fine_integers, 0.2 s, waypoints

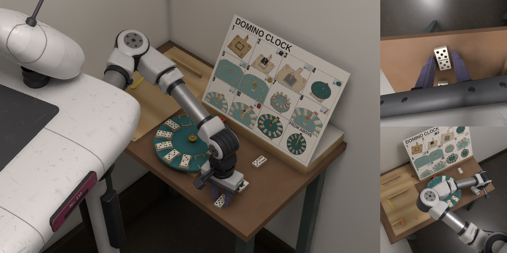R 501 -258 10, 0 1 -100, 12 99 1, 32. Base. Camera -527 -735 1422, 62 35 -70, 47 -88 -2
50056,-25820,1045,1939,31342,81,3190,0,0,0

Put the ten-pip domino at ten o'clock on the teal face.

50069,-25796,1118,1783,31344,67,0,-59,-20,-1
